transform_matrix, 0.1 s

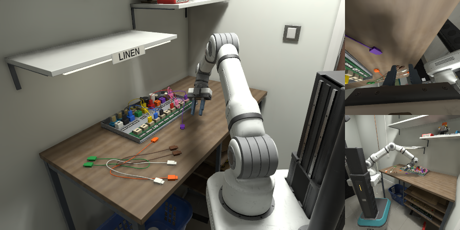R 164 -510 93, 21 65 -73, -87 46 16, 31. Base. Camera 268 553 651, 1 -88 -47, -100 1 -4
matrix: -0.438 -0.874 0.209 0.164 -0.603 0.458 0.653 -0.510 -0.667 0.160 -0.728 0.093; gripper: 0.031
base: 0.000 0.000 0.000

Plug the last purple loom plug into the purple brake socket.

matrix: -0.162 -0.982 0.093 0.197 -0.743 0.184 0.643 -0.523 -0.649 0.035 -0.760 0.099
